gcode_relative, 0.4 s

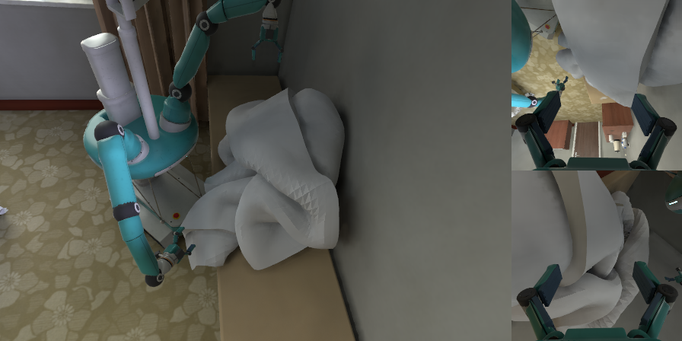R 498 -222 602, -19 95 -25, -63 8 77, 96. L 384 418 1165, 25 -30 -92, 81 58 3, 96. Camera 952 -527 1841, -29 53 -80, 79 60 11

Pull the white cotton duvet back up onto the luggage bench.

T1 G91 G1 X-0.3 Y0.3 Z-23.3
T2 G91 G1 X-0.3 Y0.2 Z-23.6
